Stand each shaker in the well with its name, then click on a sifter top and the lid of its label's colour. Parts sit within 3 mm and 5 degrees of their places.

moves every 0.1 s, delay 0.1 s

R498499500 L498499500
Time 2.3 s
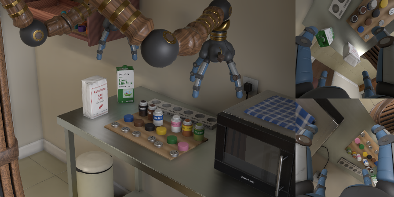C524 R564667674500600500431500572195t500390679i609500679m500609679r391500679e509603586 L468670783500600500569500428196t500610679i610500679m500390679r390500679e387633726

Rt500506500i494500500m500494500r506500500 L497499499
Rt500512500i489500500m500489500r511500500 L496498498
Rt500511500i489500500m500489500r511500500 L494498497
R498498500500499499500t500509500i489500500m500489500r511500500 L494497497
Rt500506500i489500500m500489500r511500500 L496496498500500499500e508499488
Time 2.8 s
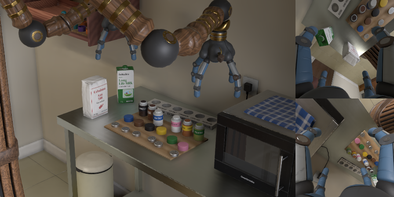C524 R564667674500600500431500572177t500402679i598500679m500598679r402500679e509603586 L467669782500600500569500428196t500610679i610500679m500390679r390500679e386633726

Rt500505500i489500500m500489500r511500500 L496497498e515498478
Rt500505500i489500500m500489500r511500500 L494500495e515498476
Rt500507500i489500500m500489500r511500500 L491500494e514498475
Rt500508500i489500500m500489500r511500500 L490498494e514497475
Rt500508500i489500500m500489500r511500500 L490497494e512496477
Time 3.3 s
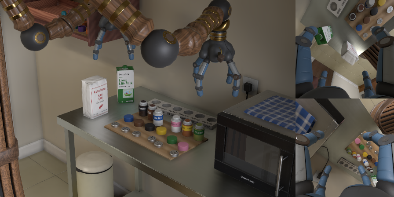C524 R564667674500600500430500572151t500412679i582500679m500582679r418500679e509603585 L464668780501600500569499428196t500610679i610500679m500390679r390500679e390633715

Rt500508500i489500500m500489500r511500500 L489498494500500501500e510496480
Rt500509500i489500500m500489500r511500500 L490498494e509496483
Rt500509500i488500500m500488500r512500500 L490498493e508497484
Rt500509500i488500500m500488500r512500500 L490497494e507497484
Rt500509500i488500500m500488500r512500500 L490497494e507496485
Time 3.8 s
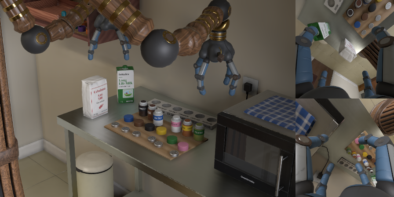C524 R564667674500600500430500572121t500425679i565500679m500565679r435500679e509603586 L459667776501600500569499428196t500610679i610500679m500390679r390500679e393632703

Rt500511500i487500500m500487500r513500500 L485496491e507495479
Rt500512500i487500500m500487500r513500500 L479495488e507495472
Rt500512500i487500500m500487500r513500500 L475494487e507495470
Rt500513500i487500500m500487500r513500500 L471493486e506493469
Rt500513500i488500500m500488500r512500500 L462492486e504492466
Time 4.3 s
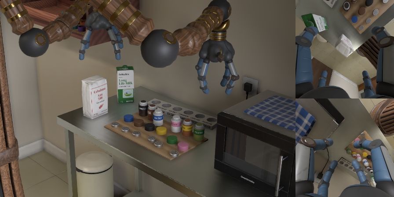C524 R564667674500600500430500572085t500442679i547500679m500547679r453500679e509603585 L449665771501600500569499428196t500610679i610500679m500390679r390500679e395631690

Rt500513499i494500499m500494499r506500499 L455492487e504491466
Rt500513499i495500499m500495499r505500499 L451492491e504491471
Rt500502499i495500498m500495498r505500498 L451492496e510488476
Rt500507497i484500494m500484494r516500494 L451493502e519483480
Rt500503500i499500500m500499500r501500500 L452494505e525481487
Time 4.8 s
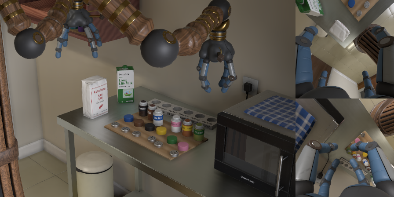C524 R564667674500600500430500572059t500458678i536500678m500536678r464500678e509603586 L424661766501600500569499428196t500610679i610500679m500390679r390500679e396627672

Rt500503501i503500502m500503502r497500502 L455494508e525483495
Rt500501502 L462495509e524485501
Rt500501500i499500500m500499500r501500500 L471496507e522486503
Rt500510495i485500493m500485493r515500493 L482497505e517489503
Rt500502500i501500500m500501500r499500500 L492498503e510494502
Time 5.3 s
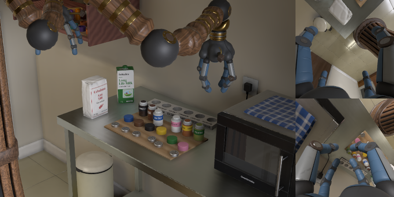C524 R564667675500600500430500572053t500462678i534500678m500534678r466500678e509603586 L404659769501600500569499428196t500610679i610500679m500390679r390500679e408618669

hold
hold
hold
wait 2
R497498500 L498500501
L497499501
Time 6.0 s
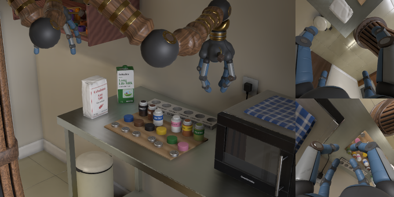C524 R564667674500600500430500572053t500463679i536500679m500536679r464500679e509603586 L403659769500600500569500428196t500610679i610500679m500390679r390500679e410616670

hold
hold
hold
B501500507
B503500522
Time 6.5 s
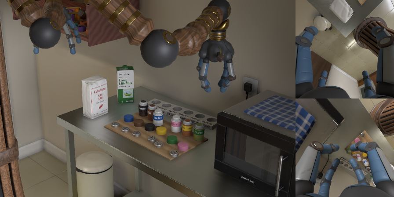C524 R564667675500600500430500572053t500463679i536500679m500536679r464500679e509603585 L403658769500600500569500428196t500610679i610500679m500390679r390500679e410616670

B505499539
B507499552
B508500558
B508500557
L498500499 B506499549
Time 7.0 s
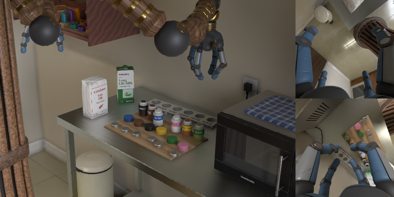C524 R558667711500600500419500558053t500463679i536500679m500536679r464500679e519603610 L383659776500600500581500441196t500610679i610500679m500390679r390500679e408616678

B504499535
B502500517
hold
hold
hold
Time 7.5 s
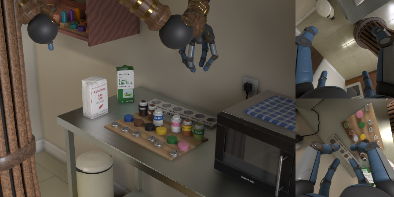C524 R553667727500600500414500551053t500463679i536500679m500536679r464500679e523603627 L373658777500600500586500449196t500610679i610500679m500390679r390500679e406616682

hold
R498499501
R498501500 L498502500
R499506499e501506502 L499506499e501506500
R499512498e501513502 L499512498e501514500
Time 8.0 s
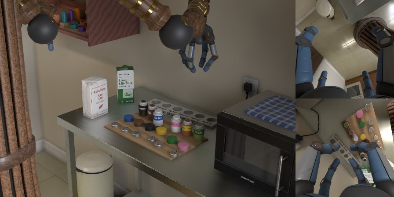C524 R553668728500600500414500551053t500463679i536500679m500536679r464500679e523603627 L373659777500600500586500449196t500610679i610500679m500390679r390500679e406616683

R499516499e501518502 L499518499e500519501
R498521500e500520503 L499522500e500520500
R498524500e499521503 L498525500e500520500
R498521500e500520502 L498522500e501519500
R498518500e501519502 L498519499e501519500
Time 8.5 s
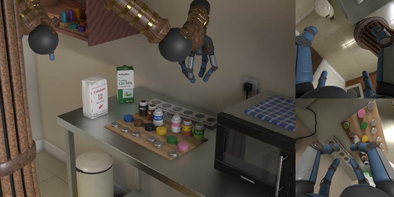C524 R553680727500600500414500551053t500463679i536500679m500536679r464500679e523613627 L373671777500600500586500449196t500610679i610500679m500390679r390500679e406626682

R498518499e501519502 L498519499e500520500
R499519499e501519502 L498520499e500520501
R499519499e501520502 L498520500e501520501
R498519500e500520503 L499520500e501520501
R498517500e501519502 L499519500e501520501
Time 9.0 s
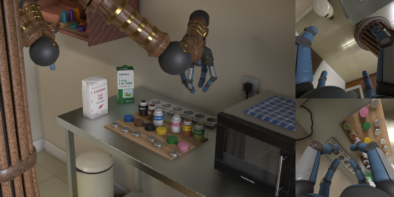C524 R553691727500600500414500551053t500463679i536500679m500536679r464500679e523624627 L373683777500600500586500449196t500610679i610500679m500390679r390500679e406637682

R499519500e501519502 L498520499e500520501
R499519499e500520502 L498520499e500520501
R498518499e500520502 L498518500e501520501
R498517499e501519502 L499518500e501520501
R499518500e501519502 L499520499e500520501
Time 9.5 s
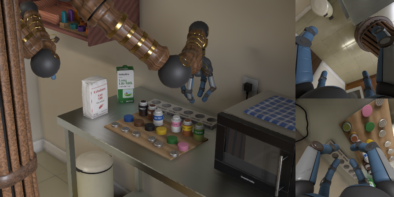C524 R553701727500600500414500551053t500463679i536500679m500536679r464500679e523636627 L373692777500600500586500449196t500610679i610500679m500390679r390500679e406649682

R499520500e501519503 L499521499e500520500
R499518500e501519502 L498518500e501520501
R498513499e502518502 L498514500e501520503
R498507499e502512502 L499508500e501513503
hold
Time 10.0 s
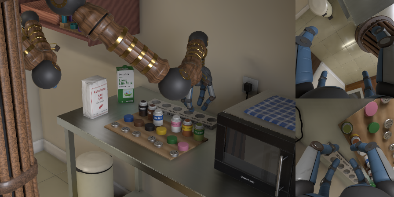C524 R553712727500600500414500551053t500463679i536500679m500536679r464500679e523647627 L373703777500600500586500449196t500610679i610500679m500390679r390500679e406660683

R499499500
L498501499
hold
hold
R492498500500499500500
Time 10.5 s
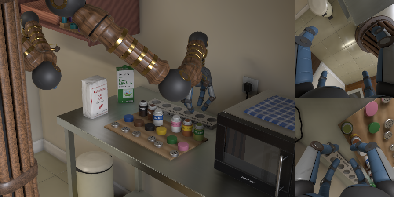C524 R553712727500600500414500551053t500463679i536500679m500536679r464500679e523648627 L373703777500600500586500449196t500610679i610500679m500390679r390500679e406661683

R485497500500497500500
R483499500500492500500
R484501500500487500500
R485502500500484500500
R487502500500484500500
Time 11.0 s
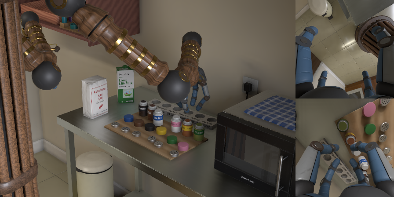C524 R546712728500600500407500537053t500463679i536500679m500536679r464500679e522649626 L373703777500600500586500449196t500610679i610500679m500390679r390500679e406661683

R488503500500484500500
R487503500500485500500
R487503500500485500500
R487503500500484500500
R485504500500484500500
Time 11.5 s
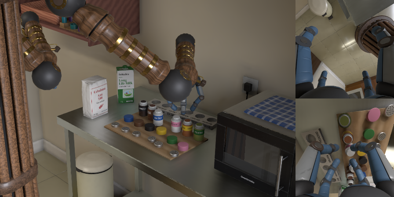C524 R539714728501600500400501507053t500463679i536500679m500536679r464500679e523647624 L373704777500600500586500449196t500610679i610500679m500390679r390500679e406661683

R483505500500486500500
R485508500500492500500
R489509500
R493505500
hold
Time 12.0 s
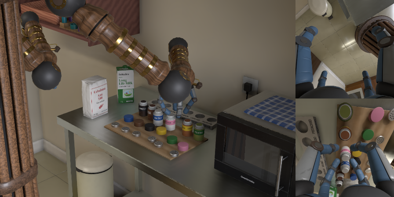C524 R533719728501600500400501490053t500463679i536500679m500536679r464500679e523648624 L373704777500600500586500449196t500610679i610500679m500390679r390500679e406661683

hold
hold
R493499504
R487499509
R484499510
R486499508
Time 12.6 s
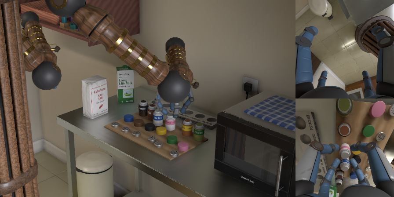C524 R529719730500600500400500491053t500463679i536500679m500536679r464500679e522649626 L373704777500600500586500449196t500610679i610500679m500390679r390500679e406661683

R492499505
R497499501
R499499499500500501500
hold
hold
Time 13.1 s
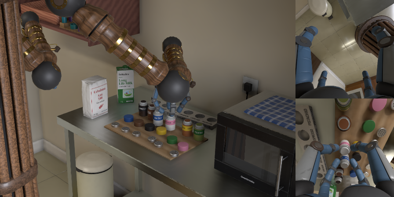C524 R526719732500600500400500491053t500463679i536500679m500536679r464500679e522649628 L373704777500600500586500449196t500610679i610500679m500390679r390500679e406661683

R498507500
R498517500
R499521500500500499500
R499520500
R498515500
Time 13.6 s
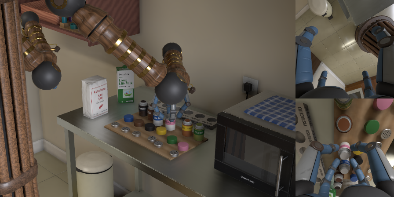C524 R526726732500600500400500491053t500463679i536500679m500536679r464500679e520651628 L373704777500600500586500449196t500610679i610500679m500390679r390500679e406661683

R499509499
R499503499
R499500500500500500500
hold
hold
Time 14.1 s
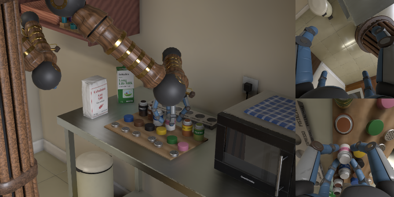C524 R526730732500600500400500491053t500463679i536500679m500536679r464500679e519653629 L373704777500600500586500449196t500610679i610500679m500390679r390500679e406661683

hold
hold
R499499499
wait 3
Rt500505500i496500500m500496500r504500500
hold
Rt500505500i495500500m500495500r505500500
Rt500505500i495500500m500495500r505500500
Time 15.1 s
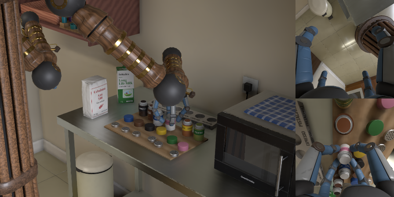C524 R526730732500600500400500491046t500468679i533500679m500533679r467500679e519653629 L373704777500600500586500449196t500610679i610500679m500390679r390500679e406661683

Rt500501500i499500500m500499500r501500500
Rt500505498i493500497m500493497r507500497
Rt500509495i486500493m500486493r514500493
Rt500514493i480500490m500480490r520500490
R499493500r518500491
R500485501t500512494i482500491m500482491
R504479509
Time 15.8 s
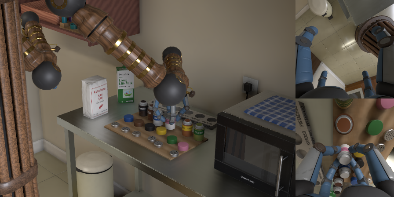C524 R527728732500600500400500491038t500471678i529500678m500529678r471500678e519652629 L373704777500600500586500449196t500610679i610500679m500390679r390500679e406661683

R511476521e514485524
R514482534e515483537
R513492544e510485547
R506499549
R497501550
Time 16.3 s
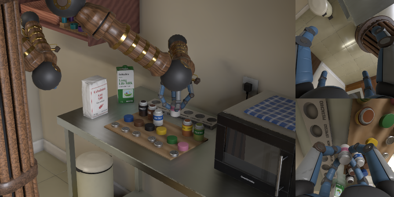C524 R533721750499600499400499491038t500471678i529500678m500529678r471500678e525645643 L373704777500600500586500449196t500610679i610500679m500390679r390500679e406661683

R490501550
R486500549
R485501547
R485503545
R487505537
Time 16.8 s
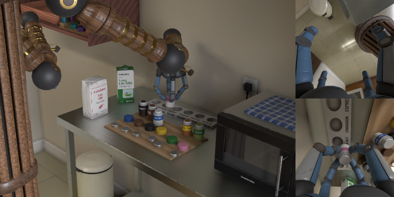C524 R527722777499600499400499491038t500471678i529500678m500529678r471500678e521640672 L373704777500600500586500449196t500610679i610500679m500390679r390500679e406661682

R491506524
R495505512
hold
hold
hold
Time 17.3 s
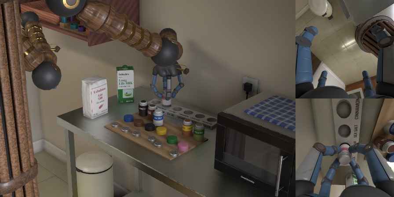C524 R524725787500600500400500491038t500471678i529500678m500529678r471500678e516638684 L373704777500600500586500449196t500610679i610500679m500390679r390500679e406661682

hold
R498503500
R498507499
R499508499
R499508499
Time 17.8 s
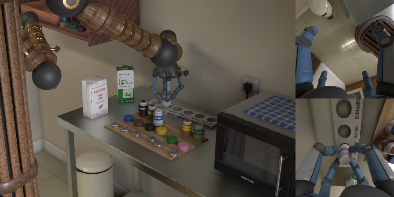C524 R524728787500600500400500491038t500471678i529500678m500529678r471500678e516639684 L373704777500600500586500449196t500610679i610500679m500390679r390500679e406661682

R498507499
R498505500e498498505
R499503500
R499502500
hold
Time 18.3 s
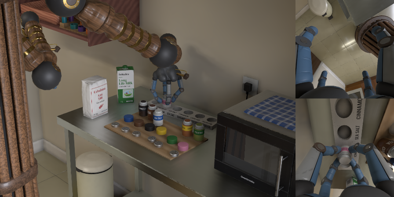C524 R524731787500600500400500491038t500472678i529500677m500529678r471500677e515639685 L373704777500600500586500449196t500610679i610500679m500390679r390500679e406661682

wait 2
Rt500506497i491500496m500491496r509500496
R499500499t500499500i499500500m500499500r501500500
Ri501500500m500501500r499500500
Rt500499500i501500500m500501500r498500500
Rt500498500i502500500m500502500r498500500
Rt500498500i502500500m500502500r498500500
Rt500498500
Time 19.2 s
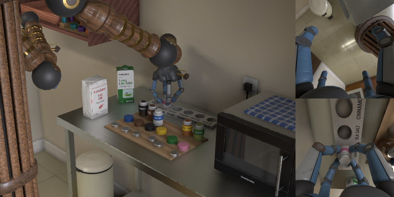C524 R524731787500600500400500491042t500469678i531500678m500531678r469500678e515639685 L373704777500600500586500449196t500610679i610500679m500390679r390500679e406661682

Rt500498500i502500500r498500500
R498498499t500497500i503500500m500503500r497500500
R498497499t500497501i503500501m500503501r496500501
R499493499t500497501i503500501m500503501
R499488500
R497479496
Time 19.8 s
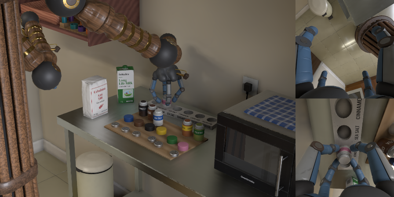C524 R524730787500600500400500491051t500465679i535500679m500535679r465500678e515639684 L373704777500600500586500449196t500610679i610500679m500390679r390500679e406661682

R495468489m500501500
R494467477500503500500
R490476465500507500500e512506467
R487486458499511500500e508512462
R488494458499515501500e502517464
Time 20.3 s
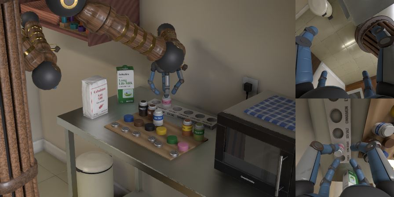C524 R522716777501600501400501496053t500464679i536500679m500536679r464500679e521640672 L373704777500600500586500449196t500610679i610500679m500390679r390500679e406661682

R488499460499517501500e496519465
R488502460499517501500e493520466
R488503460499515501500
R488505459499512500500
R489506464499508500500
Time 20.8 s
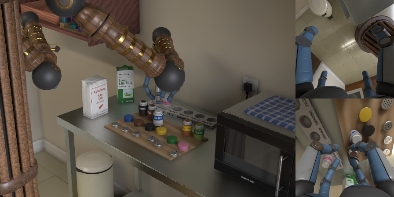C524 R516715755500600501403500525053t500464679i536500679m500536679r464500679e519651650 L373704777500600500586500449196t500610679i610500679m500390679r390500679e406661683

R492507475
R495506487
hold
R498500499
hold
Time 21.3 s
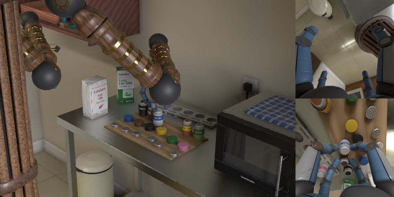C524 R513718743501600501405500532053t500464679i536500679m500536679r464500679e516656639 L373704777500600500586500449196t500610679i610500679m500390679r390500679e406661683

hold
hold
R499508499
R499518500
R499521500
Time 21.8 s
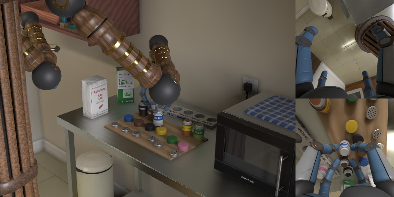C524 R513721743500600500405500532053t500464679i536500679m500536679r464500679e515657639 L373704777500600500586500449196t500610679i610500679m500390679r390500679e406661683

R500520500500500500500
R499515499
R498509499
R498503500
R499500500
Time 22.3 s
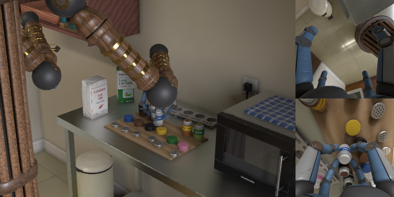C524 R513730743500600500405500532053t500464679i536500679m500536679r464500679e513659639 L373704777500600500586500449196t500610679i610500679m500390679r390500679e406661683

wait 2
Rt500503500i497500500m500497500r502500500
Rt500505500i495500500m500495500r505500500
Rt500505500
Rt500505500i495500500m500495500r505500500
Rt500501500i499500500m500499500r501500500
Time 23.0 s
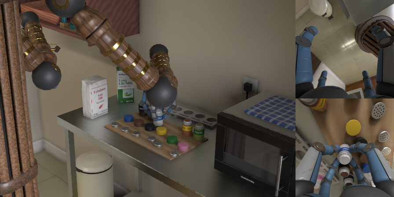C524 R513730743500600500405500532044t500468679i532500679m500532679r468500679e513659639 L373704777500600500586500449196t500610679i610500679m500390679r390500679e406661683

Rt500505498i493500497m500493497r507500497
Rt500510495i486500493m500485493r514500493
Rt500514493i480500490m500479490r520500490
R499497500m500481491
R499489500
R503481501
R515478504500497500500
